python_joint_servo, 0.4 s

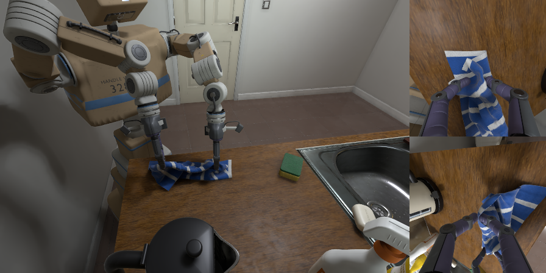R joints 131 3 -124 102 -65 8 38, 474 -154 98, 42 -16 -89, -72 53 -44, 0, tips 0 -6 147, 0 8 148. L joints 104 -12 -112 40 -63 21 -78, 554 5 40, 26 -22 -94, 63 -71 33, 26, tips 0 22 146, 0 -21 147. Torso joints 467. Camera 850 -376 540, -53 57 -63, 73 69 1
right.servo_j([2.292, 0.055, -2.156, 1.774, -1.128, 0.145, 0.661])
right.gripper.move(0.000)
right.move_thumb(0.000, -0.006, 0.147)
right.move_index(0.000, 0.008, 0.148)
left.servo_j([1.819, -0.217, -1.947, 0.707, -1.097, 0.358, -1.354])
left.gripper.move(0.026)
left.move_thumb(0.000, 0.022, 0.146)
left.move_index(0.000, -0.021, 0.147)
torso.move(0.467)

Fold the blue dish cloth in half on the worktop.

right.move_thumb(0.000, 0.009, 0.140)
right.move_index(0.000, -0.015, 0.137)
left.servo_j([1.837, -0.130, -1.854, 0.855, -1.109, 0.255, -1.280])
